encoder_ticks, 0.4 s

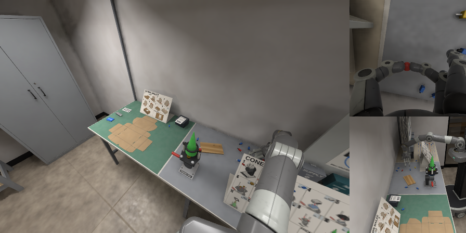R joints 24 73 -8 46 -11 72 -140, 718 -349 49, 0 -1 -100, 2 100 -1, 9, tips 0 -19 158, 30 99 175, 0 14 160, -30 99 175. Torso joints 843. Base. Camera 23 180 905, 75 22 -62, 28 -96 0
2326,2883,1952,2572,1921,2864,457,9,0,-19,158,30,99,175,0,14,160,-30,99,175,843,0,0,2048

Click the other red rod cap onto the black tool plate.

2249,2780,1921,2651,1856,2933,437,0,0,-14,155,30,100,175,0,5,156,-30,99,175,843,0,0,2048
